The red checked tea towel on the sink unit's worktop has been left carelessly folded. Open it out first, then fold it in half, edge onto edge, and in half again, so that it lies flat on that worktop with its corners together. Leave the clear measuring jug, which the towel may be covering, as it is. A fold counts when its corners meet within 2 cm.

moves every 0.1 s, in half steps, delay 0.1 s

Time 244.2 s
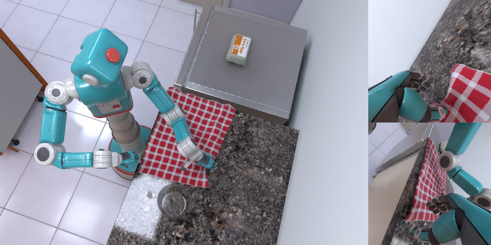C569 R457781314516596476578502562038t510507582i514555583m503555583r492555580l482556572e388758317 L530786311505600498408506539041t509495582i514444582m502443583r491444581l482443573e497778364

R499456502e512478511 L499454502e479458485
R499464502e509480510 L499462502e479462485
R499478502e509492508 L497478503e479478485
Re506504507 Le485492490
hold
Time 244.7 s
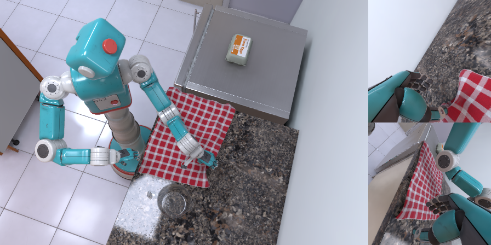C569 R457774314516596476578502562038t510507582i514555583m503555583r492555580l482556572e390755320 L530779311505600498408506539041t509495582i514444582m502443583r491444581l482443573e492771362

hold
L499498502i500499500r500499500l500499499
L502496506502506499500t500512500i500489500m500488500r500487500l500489495
L505496509502516499500t500513500m500487500r500488500
L513496515504528499500
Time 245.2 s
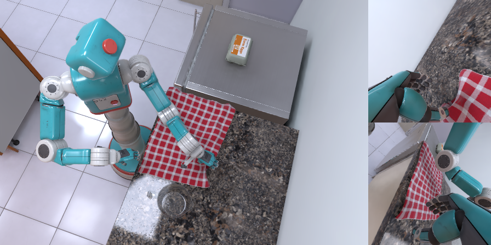C569 R457774314516596476578502562038t510507582i514555583m503555583r492555580l482556572e390755320 L531779311505600499410505544058t509503582i514435583m502435583r491434581l482437570e493771363

L518496520506540498500i500495499r500496499l499494497
L523496523508548498500
L524496524508552498500
R496500501 L524496526508554498500
L523498529507556496500
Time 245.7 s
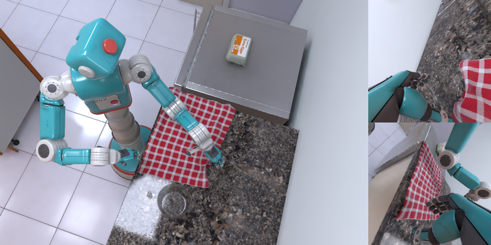C569 R457774314516596476578502562038t510507582i514555583m503555583r492555580l482556572e390755320 L536778316507600502433503574063t509507581i514431582m502431583r491430580l482432568e498771368

L521500529505556496500
L521500529505554495500
L519502530504554493500
L518504532504556493500
L518506534502556493500
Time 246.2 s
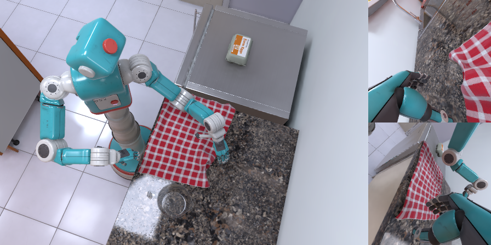C569 R457774314516596476578502562038t510507582i514555583m503555583r492555580l482556572e390755320 L543779324513599502482501598063t509508581i514430582m502431583r491430580l482432568e507767378

L516508535502556493500
L516508535502554493500
L514508535502554491500
L514508534500552492500
L513506530500546494500
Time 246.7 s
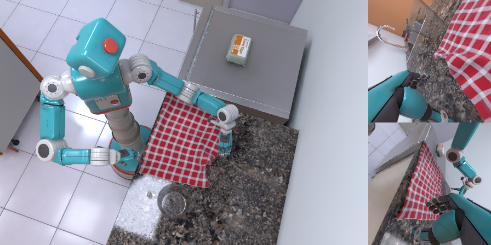C569 R457774314516596476578502562038t510507582i514555583m503555583r492555580l482556572e390755320 L549782333519598495530499595063t509508581i514430582m502431583r491430580l482432568e512762383

L509504523501534496500
L502502516501522496500
L498500509499512498500
hold
hold
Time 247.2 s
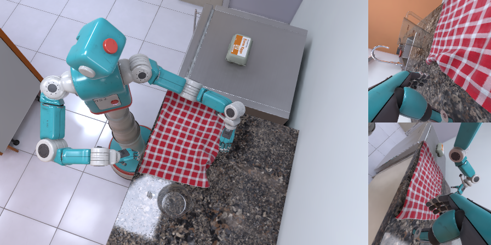C569 R457774314516596476578502562038t510507582i514555583m503555583r492555580l482556572e390755320 L550783336520598491547498588063t509508581i514430582m502431583r491430580l482432568e513760384

L493498498500492500500t500493501i500505501m500505500r501506500l500504502
L492500494501484502500i500508501
L486500487499474504500l500504502
L482502480500464508500t500496500i500505500m500505500r500505500l500503501
L478502475499454511500t500497500i500503500m500505500l500502501
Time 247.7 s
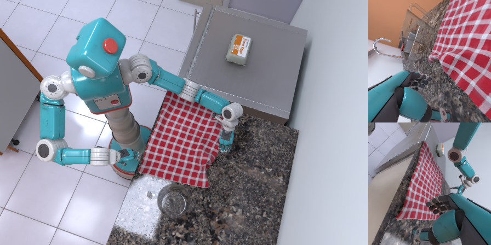C569 R457774314516596476578502562038t510507582i514555583m503555583r492555580l482556572e390755320 L548783333518598495531499595053t510500582i514438583m502436583r492437580l482438571e512762384

L475502470497446511500t500497500m500501500e477528479
L474502468497442511500t501483499i500509500m500504500
L474502466498440513500t501492500i500504500
L474502468499440513500t501479497i500511499m500508499
L474504468498438513500t500509500i500495500m500499500
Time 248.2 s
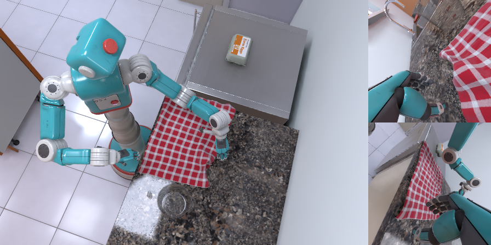C569 R457774314516596476578502562038t510507582i514555583m503555583r492555580l482556572e390755320 L543784325509600500485501599035t510489582i514445583m502441583r492440580l482439571e507768380

L474506468498438513500m500498500
L474506468498440513500
L475508470499440511500
L475510470499438511500
L475514472499438511500
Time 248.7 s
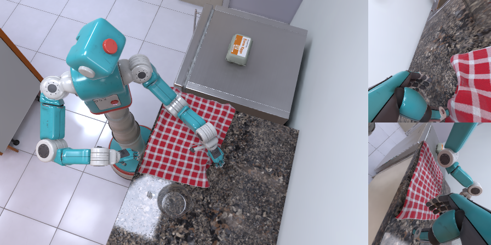C569 R457774314516596476578502562038t510507582i514555583m503555583r492555580l482556572e390755320 L536787316497600500431497573047t510498582i514440583m502441583r492440580l482439571e498772370

L473516472499440511500
L474516474501442510500
L477516477500444508500
L481518483500454506500
L484520486500464506500
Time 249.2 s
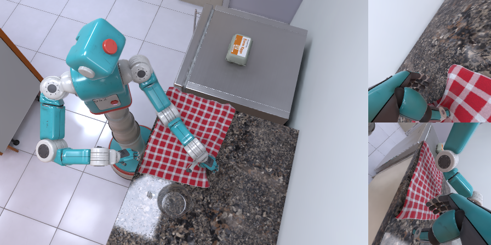C569 R457774314516596476578502562038t510507582i514555583m503555583r492555580l482556572e390755320 L530791308489599497405491531047t510498582i514440583m502441583r492440580l482439571e491771360

L488524493501476504500
L491528498501488502500
L494530502500496500500
L495526504
L497516503
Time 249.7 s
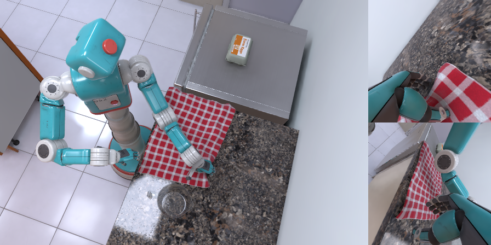C569 R457774314516596476578502562038t510507582i514555583m503555583r492555580l482556572e390755320 L529799307488599496403489520047t510498582i514440583m502441583r492440580l482439571e488771359

hold
hold
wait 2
L495498504t500496500i500504500m500505500r500505500l500504501
L491498505l500505501
L489498505t500496500i500504500m500505500r500505500l500506501
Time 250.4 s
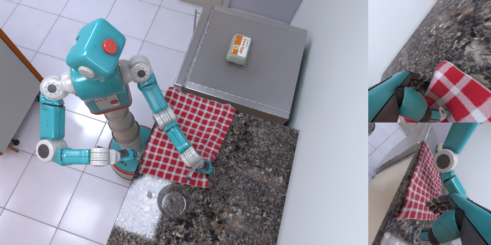C569 R457774314516596476578502562038t510507582i514555583m503555583r492555580l482556572e390755320 L528800307488599496403489520044t510496582i514442583m502443583r492442580l482441572e488772359

L491498505t500496500i500504500m500505500r500505500l500505500
Lt500496500i500504500m500505500r500505500l500504500
Lt500496500i500505500m500505500r500505500l500503500
Lt500496500i500505500m500505500r500505500l500504500
Lt500496500i500505500m500505500r500505500
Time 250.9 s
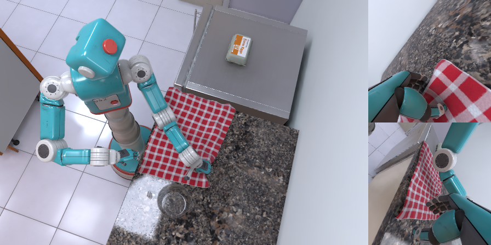C569 R457774314516596476578502562038t510507582i514555583m503555583r492555580l482556572e390755320 L527800307488599496403489520030t510490582i514449583m502451583r492450580l482449572e487772359

Lt500496500i500506500m500505500r500505500l500503500
Lt500495500i500506500m500505500r500505500l500504500
Lt500495500i500506500m500505500r500505500
Lt500495500i500506500m500505500r500505500l500504500
Lt500495500i500506500m500505500r500505500l500505500
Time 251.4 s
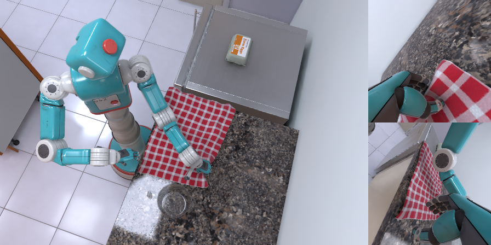C569 R457774314516596476578502562038t510507582i514555583m503555583r492555580l482556572e390755320 L527800307488599496403489520016t510484582i514458583m502458583r492457580l482454572e487772359

Lt500495500i500506500m500505500r500505500l500505500
Lt500494500i500506500m500505500r500505500l500505500
Lt499494500i500507500m500505500r500505500l500506500
Lt499494500i500507499m500506500r500505500l500506500
Lt500493500i500508498m500506500r500505500l500506500
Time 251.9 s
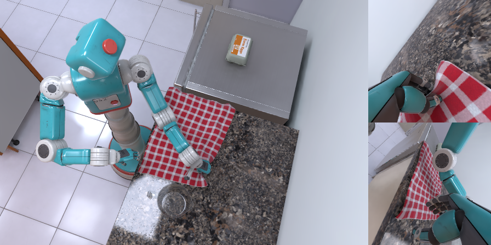C569 R457774314516596476578502562038t510507582i514555583m503555583r492555580l482556572e390755320 L527800307488599496403489520004t510479583i514464584m502464583r492464580l482461573e487772359

L497498503t500491499m500507499r500505500l500506500
Lt500491499i499504499m500503499r500506500l500506500
R499498502 Lt502477491i498510495m501507496
Lt504463480i496518490m502511493
Lt507455468i495525484m503515491
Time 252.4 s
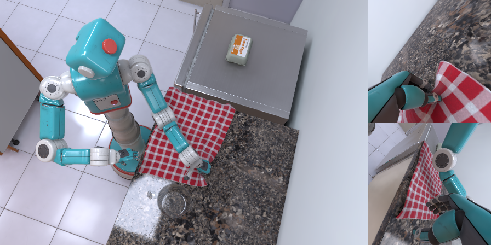C569 R457774314516596476578502562038t510507582i514555583m503555583r492555580l482556572e390755320 L527799307488599496403489520000t509477584i513466583m501468584r491470581l482469573e487772359

hold
hold
hold
L496494501498500494500
L495486504497502488500
L495476504494504479500
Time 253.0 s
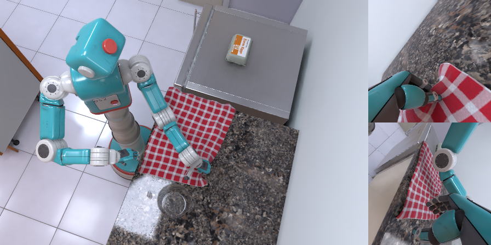C569 R457774314516596476578502562038t510507582i514555583m503555583r492555580l482556572e390755320 L527799307490599495402491520000t510477584i515467583m502468584r491470581l482470573e487773360

L493468504492506473500
L493464504491506469500
L493462506489506468500e500512521
L493462504489506468500t507456468e502512520
L493464504491506469500
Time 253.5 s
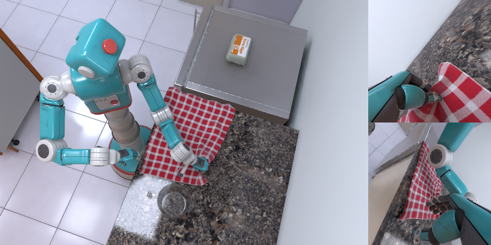C569 R457774314516596476578502562038t510507582i514555583m503555583r492555580l482556572e390755320 L527790308515598487405518525000t510477584i515467583m502468584r491470582l482470573e486777366

L495472504493504475500
L495480504495504483500
L497490503497502490500
hold
hold
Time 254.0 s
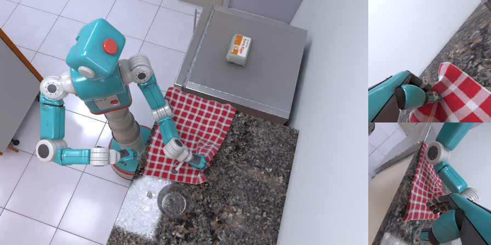C569 R457774314516596476578502562038t510507582i514555583m503555583r492555580l482556572e390755320 L526785308530594482410534526000t510477584i515467583m502468584r491470582l482470573e485779368

hold
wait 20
L497498503498500494500
L497498503494502487500
L497500503491504477500
L495502504489504470500
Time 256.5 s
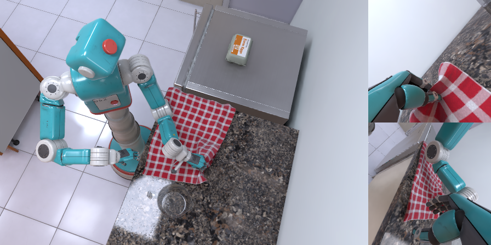C569 R457774314516596476578502562038t510507582i514555583m503555583r492555580l482556572e390755320 L526785308538590479413543526000t510477584i515467583m502468584r491470582l482470573e485780370

L493506504491504467500
L491510505492504471500
L487518506495502481500
L481524507495502491500
L480526510
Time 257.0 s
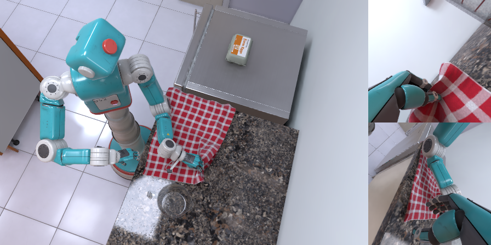C569 R457774314516596476578502562038t510507582i514555583m503555583r492555580l482556572e390755320 L524789309555579472425561525000t510476584i515467583m502468584r491470582l482470573e483783376

L478524510
L476522509
L474520510e498502507
L476518509e504500507
L480514510e504500505
